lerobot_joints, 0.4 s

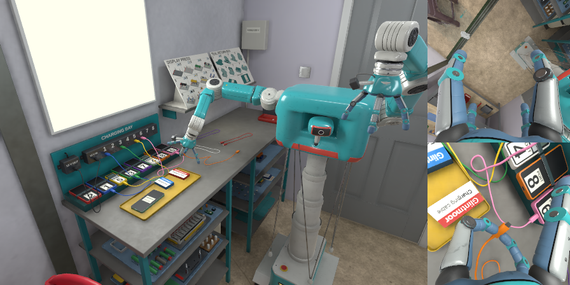R joints 45 96 -66 103 -113 71 17, 386 -616 84, 9 -42 -90, -98 -21 0, 7, tips 0 -10 110, 99 0 106, 0 10 110, -97 0 107. L joints 127 36 -104 31 -52 113 -69, 538 219 488, 0 -1 -100, 0 -100 1, 126, tips 0 73 123, 73 0 123, 0 -73 123, -73 0 123. Torso joints 514. Base. Camera 1335 227 741, -75 -51 -42, -55 83 -2
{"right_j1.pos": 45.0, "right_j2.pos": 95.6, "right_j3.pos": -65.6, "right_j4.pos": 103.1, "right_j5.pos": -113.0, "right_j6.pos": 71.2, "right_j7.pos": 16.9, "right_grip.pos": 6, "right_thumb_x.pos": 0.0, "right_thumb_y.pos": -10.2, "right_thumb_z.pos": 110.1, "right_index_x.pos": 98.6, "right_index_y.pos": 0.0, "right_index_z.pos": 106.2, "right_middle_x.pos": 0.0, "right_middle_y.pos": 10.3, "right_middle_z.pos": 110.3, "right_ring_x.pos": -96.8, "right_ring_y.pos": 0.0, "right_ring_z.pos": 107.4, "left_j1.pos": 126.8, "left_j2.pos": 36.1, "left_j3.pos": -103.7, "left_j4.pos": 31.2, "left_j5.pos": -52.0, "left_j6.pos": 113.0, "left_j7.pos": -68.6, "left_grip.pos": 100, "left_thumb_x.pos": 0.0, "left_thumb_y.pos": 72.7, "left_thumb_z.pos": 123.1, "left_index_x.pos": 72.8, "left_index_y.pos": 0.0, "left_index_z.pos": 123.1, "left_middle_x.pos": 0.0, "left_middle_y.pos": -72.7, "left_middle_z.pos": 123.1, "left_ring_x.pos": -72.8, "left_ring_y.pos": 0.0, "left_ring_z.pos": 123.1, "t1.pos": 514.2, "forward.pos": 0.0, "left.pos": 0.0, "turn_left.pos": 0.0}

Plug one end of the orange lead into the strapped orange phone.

{"right_j1.pos": 46.8, "right_j2.pos": 91.1, "right_j3.pos": -68.4, "right_j4.pos": 88.1, "right_j5.pos": -103.3, "right_j6.pos": 68.8, "right_j7.pos": 8.8, "right_grip.pos": 0, "right_thumb_x.pos": 0.0, "right_thumb_y.pos": -0.1, "right_thumb_z.pos": 101.5, "right_index_x.pos": 98.7, "right_index_y.pos": 0.0, "right_index_z.pos": 106.6, "right_middle_x.pos": 0.0, "right_middle_y.pos": -6.6, "right_middle_z.pos": 96.3, "right_ring_x.pos": -97.9, "right_ring_y.pos": 0.0, "right_ring_z.pos": 106.2, "left_j1.pos": 126.8, "left_j2.pos": 36.2, "left_j3.pos": -103.7, "left_j4.pos": 31.5, "left_j5.pos": -52.0, "left_j6.pos": 112.9, "left_j7.pos": -68.4, "left_grip.pos": 100, "left_thumb_x.pos": 0.0, "left_thumb_y.pos": 72.7, "left_thumb_z.pos": 123.1, "left_index_x.pos": 72.8, "left_index_y.pos": 0.0, "left_index_z.pos": 123.1, "left_middle_x.pos": 0.0, "left_middle_y.pos": -72.8, "left_middle_z.pos": 123.1, "left_ring_x.pos": -72.8, "left_ring_y.pos": 0.0, "left_ring_z.pos": 123.1, "t1.pos": 514.7, "forward.pos": 0.1, "left.pos": 0.0, "turn_left.pos": 0.0}
